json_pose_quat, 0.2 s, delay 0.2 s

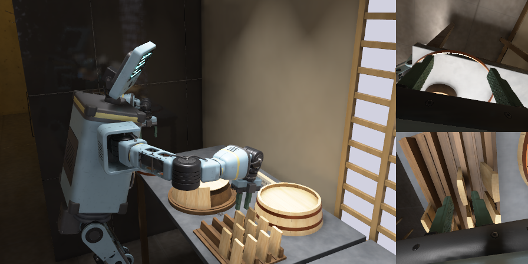R 416 -503 139, -17 0 -98, 98 1 -17, 31. L 371 500 131, 0 -2 -100, 100 2 0, 88. Base. Camera -301 -1572 884, 42 85 -32, 89 -45 -1
{"right": {"position": [0.416, -0.503, 0.139], "rotation": [0.062, -0.702, -0.707, 0.061], "gripper": 0.031}, "left": {"position": [0.371, 0.500, 0.131], "rotation": [0.005, 0.700, 0.714, -0.007], "gripper": 0.088}, "base": [0.000, 0.000, 0.000]}

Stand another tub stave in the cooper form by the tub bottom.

{"right": {"position": [0.416, -0.502, 0.131], "rotation": [0.061, -0.702, -0.707, 0.061]}, "left": {"position": [0.372, 0.500, 0.131]}}
